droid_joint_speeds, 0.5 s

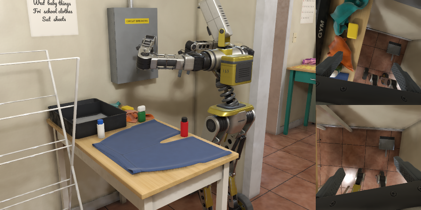R joints 99 14 -86 109 85 -89 75, 386 31 241, 24 9 -97, 34 -94 0, 110. L joints 98 72 -76 113 89 -98 46, 427 330 292, 26 2 -97, 8 -100 0, 110. Torso joints 448. Base. Camera -1263 1374 631, 80 -54 -28, -56 -83 -1

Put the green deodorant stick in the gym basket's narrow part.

[-0.01, 0.00, 0.00, -0.02, 0.00, 0.00, -0.02, 0.00, -0.01, -0.01, -0.01, -0.02, -0.01, 0.00, -0.01, 0.00, 0.000, 0.028, 0.000, 0.069]
